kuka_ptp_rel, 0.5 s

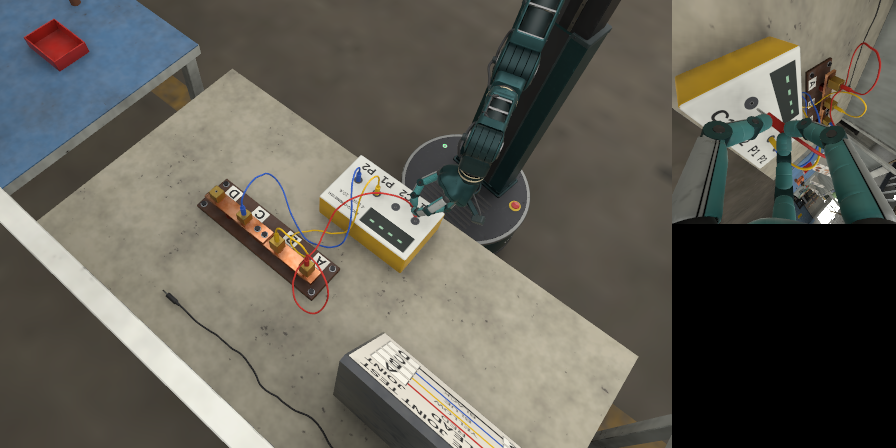R joints -23 39 65 1 -100 60, 632 150 155, 56 -35 -75, 57 -50 65, 13, tips 0 -25 152, 8 5 150, -9 5 150. Torso joints 804. Base. Camera 1207 446 1228, -33 -32 -89, -75 67 4

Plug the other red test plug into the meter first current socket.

PTP_REL {A1 0.06, A2 -0.18, A3 -2.69, A4 -0.12, A5 2.54, A6 -0.36}
GRIP(0.0)
